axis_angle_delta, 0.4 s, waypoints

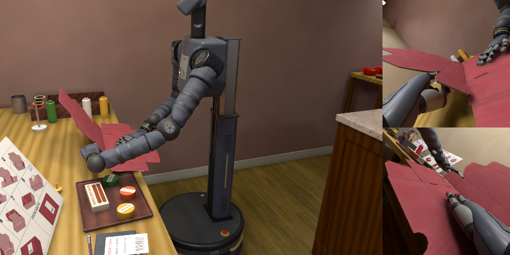R 383 5 729, 35 31 -88, 69 55 47, 30, tips 55 104 74, 27 143 96, 4 155 100, -18 147 94, -40 124 82. L 580 166 800, 9 -64 -77, -10 76 -64, 0, tips 32 -78 94, 29 -111 120, 5 -40 64, -10 -38 59, -22 -38 54. Base. Camera 554 1522 1480, -28 -88 -37, -96 29 2

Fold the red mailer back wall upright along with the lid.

right position: -0.1 -0.2 -1.0; rotation: -0.44 0.90 -0.03 3.4; gripper: 1.4; thumb: 0.1 0.0 0.0; index: 0.0 -0.2 0.2; middle: 0.1 -1.0 1.1; ring: 0.1 -1.1 1.2; little: 0.0 -0.2 0.3
left position: -1.1 -0.2 0.5; rotation: 0.77 -0.01 -0.64 3.3; thumb: 0.0 0.0 0.0; index: 0.2 -0.1 0.0; middle: 0.0 0.0 0.0; ring: 0.0 0.0 0.1; little: 0.0 0.0 0.0
base: 0.0 0.0 0.0
